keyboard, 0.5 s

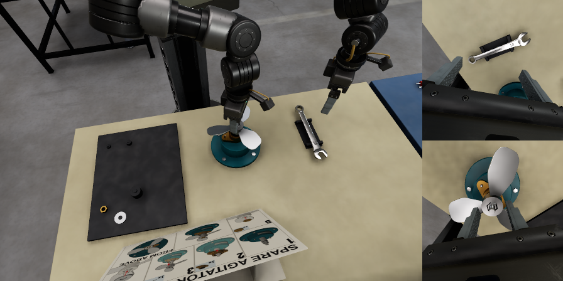R 48 594 435, 0 100 0, -35 0 -94, 50. L 330 554 492, 0 100 0, -44 0 -90, 110. Camera 732, -4 85 53, 100 5 0

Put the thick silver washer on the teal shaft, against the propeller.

R> a72 r23 s50 q3 z2
